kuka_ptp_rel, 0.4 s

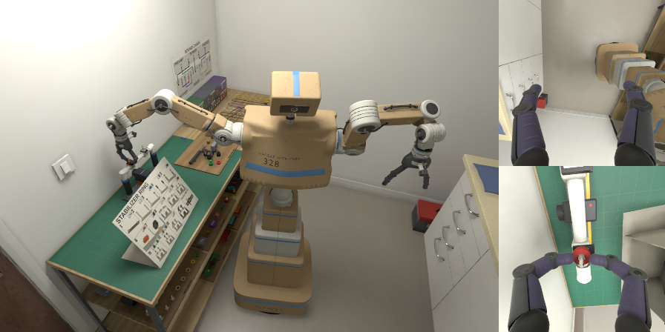R joints 4 123 -83 64 -17 58 11, 36 -782 204, 0 1 -100, 36 93 1, 21, tips 0 -20 129, 0 18 130. L joints 143 -13 81 115 84 55 -109, 223 454 384, 0 0 -100, 0 -100 0, 126, tips 0 75 146, 0 -74 147. Torso joints 526. Base. Camera 1108 -44 1164, -76 -9 -65, -12 99 1

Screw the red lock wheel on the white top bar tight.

R: PTP_REL {A1 0.06, A2 0.11, A3 -0.03, A4 0.17, A5 0.00, A6 -0.08, A7 0.00}
R: GRIP(30.8)
R: SET_thumb({thumb_x 0.0, thumb_y -11.5, thumb_z 3.0})
R: SET_index({index_x 0.0, index_y 17.6, index_z 5.5})
L: PTP_REL {A1 -0.01, A2 0.09, A3 -0.01, A4 -0.02, A5 -0.03, A6 -0.02, A7 -0.07}
